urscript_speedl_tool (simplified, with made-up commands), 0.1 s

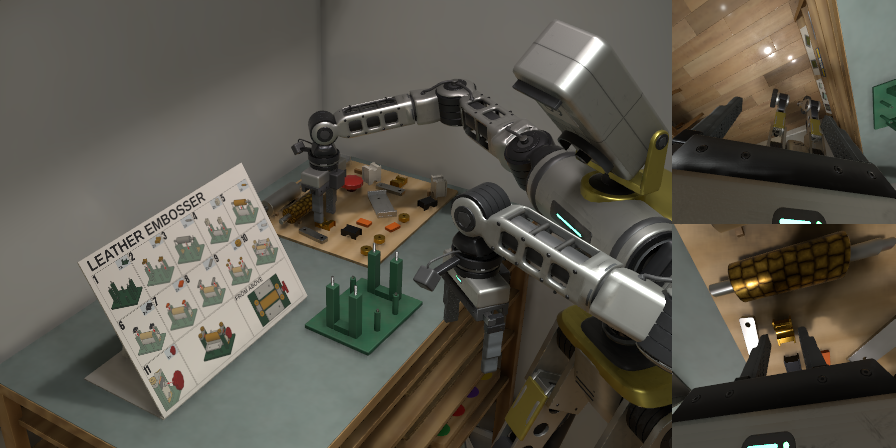R -31 1000 1726, 0 100 0, 55 0 84, 39. L 185 781 993, 0 100 0, -32 0 95, 110. Base. Camera 1045, 0 51 86, 100 1 0

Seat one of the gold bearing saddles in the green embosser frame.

right: speedl(in_tool([0.001, 0.002, 0.037, 0.00, 0.00, 0.00]), a=5)
right: rq_move(165)
left: speedl(in_tool([0.000, 0.000, 0.000, 0.00, 0.00, 0.00]), a=5)
left: rq_move(0)
set_base([0.000, 0.000, 0.00])
